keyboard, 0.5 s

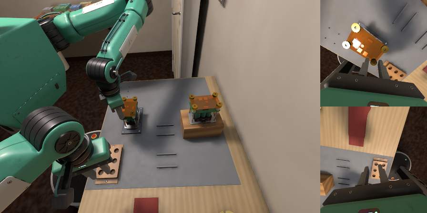R -192 418 138, 1 100 0, -94 1 -35, 28. L -196 475 391, 0 100 -1, 44 0 -90, 27. Base. Camera 592, -5 75 66, 100 7 0

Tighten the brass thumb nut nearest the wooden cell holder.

L> e6 x27
